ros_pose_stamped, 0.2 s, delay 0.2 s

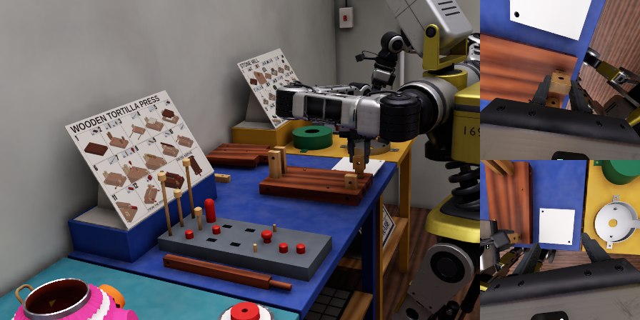R 386 -247 233, 29 17 -94, 50 -87 0, 79. L 323 -67 102, 0 0 -100, -96 -27 0, 35. Base. Camera -461 1233 643, 67 -67 -33, -72 -69 -9
right_pose: {position: {x: 0.3861, y: -0.2471, z: 0.2335}, orientation: {x: -0.951, y: -0.255, z: -0.166, w: 0.045}}
right_gripper: {position: 0.0792}
left_pose: {position: {x: 0.3232, y: -0.0673, z: 0.1020}, orientation: {x: -0.796, y: 0.605, z: -0.002, w: 0.000}}
left_gripper: {position: 0.0352}
base: {forward: 0.0000, left: 0.0000, turn_left: 0.000}

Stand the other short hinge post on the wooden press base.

right_pose: {position: {x: 0.3863, y: -0.2471, z: 0.2336}, orientation: {x: -0.951, y: -0.255, z: -0.166, w: 0.045}}
left_pose: {position: {x: 0.3230, y: -0.0674, z: 0.0908}, orientation: {x: -0.796, y: 0.605, z: -0.002, w: -0.001}}
left_gripper: {position: 0.0000}
